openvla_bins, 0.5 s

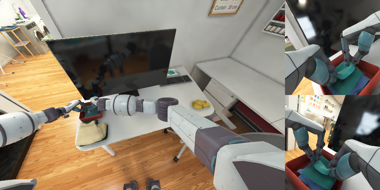R -436 111 870, -37 58 73, -53 -77 34, 0, tips 19 50 154, 31 66 156, 6 58 152. L -519 125 858, 28 44 85, -5 90 -44, 0, tips 19 -48 154, 30 -61 154, 6 -64 155. Base. Head -5 48. Camera 1073, 0 -67 -74

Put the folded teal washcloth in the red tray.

128 131 128 127 128 128 0 128 128 128 128 128 128 128 128 128 128 131 128 127 128 128 1 128 128 128 128 128 128 128 128 128 128 128 128 128 128
